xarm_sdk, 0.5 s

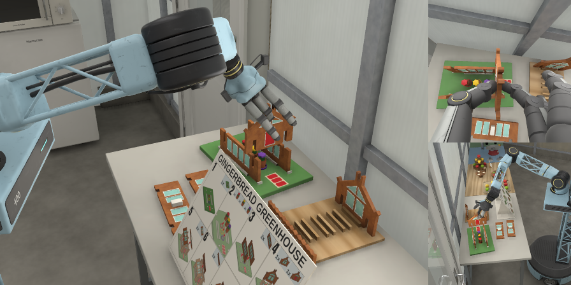R 727 388 225, 51 17 -85, 41 -91 7, 4, tips 0 -16 175, 30 95 176, 0 11 178, -30 94 176. Camera 550 -838 879, 2 86 -52, 100 -4 -2
arm.set_servo_cartesian([726.9, 388.3, 225.0, 175.5, -31.9, 26.6])
arm.set_gripper_position(20)
arm.move_thumb(0.0, -15.6, 175.1)
arm.move_index(30.3, 95.4, 176.2)
arm.move_middle(0.0, 11.2, 177.5)
arm.move_ring(-30.3, 94.0, 175.9)

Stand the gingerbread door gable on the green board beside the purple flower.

arm.set_servo_cartesian([727.3, 389.2, 180.1, 174.6, -32.2, 27.1])
arm.set_gripper_position(0)
arm.move_thumb(0.0, 1.5, 167.2)
arm.move_index(30.3, 95.9, 176.1)
arm.move_middle(0.0, -16.3, 163.0)
arm.move_ring(-30.3, 94.1, 175.9)
